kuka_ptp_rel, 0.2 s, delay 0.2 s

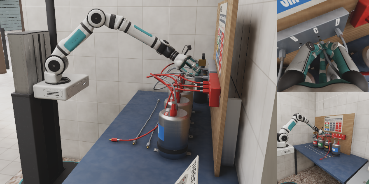R joints -16 37 82 102 -25 68, 863 121 297, 83 -19 -52, -55 -30 -78, 11, tips 0 -11 146, 12 -4 146, 9 12 146, -9 11 147, -11 -4 146. Torso joints 605. Base. Camera 867 -1380 635, -21 93 -29, 97 23 0

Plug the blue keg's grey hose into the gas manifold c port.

GRIP(0.0)
